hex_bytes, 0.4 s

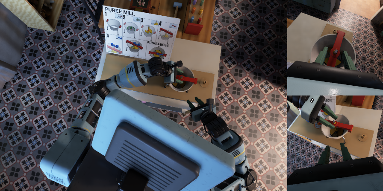R 255 879 132, -26 71 65, 93 0 36, 34. L 208 928 274, 71 70 -5, -7 0 -100, 48. Base. Camera 1073, 0 98 18, 100 0 0

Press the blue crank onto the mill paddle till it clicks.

800800800800800800B186637814EB88F80277C912800800800
